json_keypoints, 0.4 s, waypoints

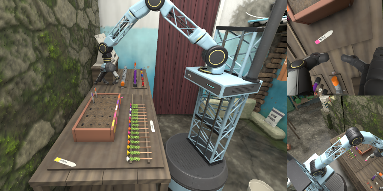R 692 -354 108, -6 12 -99, 78 -61 -12, 33, tips 0 -29 158, 30 122 159, 0 27 160, -30 124 157. Camera 812 753 553, -31 -84 -44, -94 33 4
{"arm": {"points": [699.2, -367.8, 226.5, 671.5, -337.8, 110.7, 712.5, -370.1, 104.4], "thumb": [0.0, -29.3, 158.1], "index": [30.3, 122.4, 159.1], "middle": [0.0, 26.6, 160.4], "ring": [-30.3, 124.2, 157.0]}}

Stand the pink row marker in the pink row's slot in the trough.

{"arm": {"points": [699.0, -377.8, 215.9, 651.5, -381.3, 102.6, 703.1, -376.4, 93.1], "thumb": [0.0, -29.2, 158.2], "index": [30.3, 125.6, 155.9], "middle": [0.0, 26.3, 160.4], "ring": [-30.3, 123.9, 157.0]}}
